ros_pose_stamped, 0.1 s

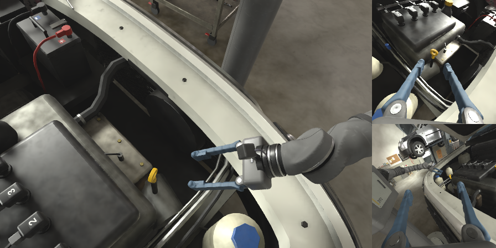R 364 -245 1139, 26 96 -12, 93 -28 -22, 124. L 601 422 927, 59 -50 -63, -65 -76 0, 55. Camera 765 539 1481, -33 -37 -87, -82 56 7
right_pose: {position: {x: 0.3637, y: -0.2452, z: 1.1387}, orientation: {x: -0.642, y: -0.384, z: -0.480, w: 0.459}}
right_gripper: {position: 0.1240}
left_pose: {position: {x: 0.6005, y: 0.4216, z: 0.9272}, orientation: {x: 0.847, y: -0.311, z: 0.405, w: 0.149}}
left_gripper: {position: 0.0550}

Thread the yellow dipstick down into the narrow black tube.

finished: true
